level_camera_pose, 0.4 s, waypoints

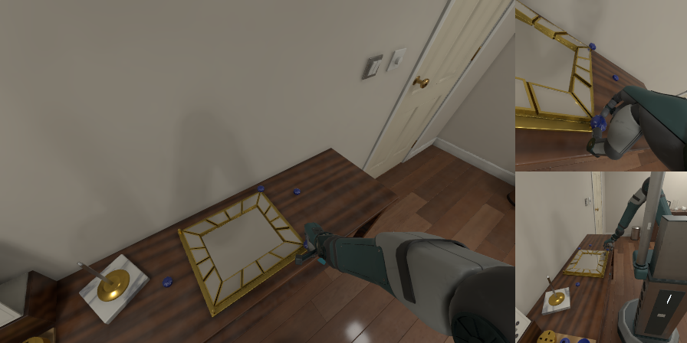R 173 685 316, 0 100 0, -1 0 100, 14, tips 17 26 107, 17 65 108, 6 45 63. Base. Head 57 46. Camera 1514, 0 72 70, 100 0 0
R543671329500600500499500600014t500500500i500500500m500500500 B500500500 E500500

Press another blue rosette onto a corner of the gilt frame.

R543671329500600500499500600019t499495501i499504499
